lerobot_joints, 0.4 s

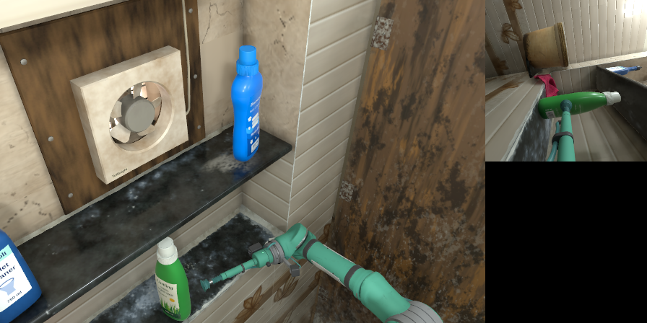R joints -34 -3 27 82 60 103 -48, 316 537 97, -48 88 0, 0 0 100, 0. Torso joints 426. Camera -314 456 1009, 78 -2 -62, -3 -100 1
{"j1.pos": -33.6, "j2.pos": -3.4, "j3.pos": 27.2, "j4.pos": 81.9, "j5.pos": 59.5, "j6.pos": 102.9, "j7.pos": -48.0, "grip.pos": 0, "t1.pos": 425.7}

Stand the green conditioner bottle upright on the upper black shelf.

{"j1.pos": -36.7, "j2.pos": 1.7, "j3.pos": 26.0, "j4.pos": 77.2, "j5.pos": 62.0, "j6.pos": 99.8, "j7.pos": -46.2, "grip.pos": 0, "t1.pos": 425.7}
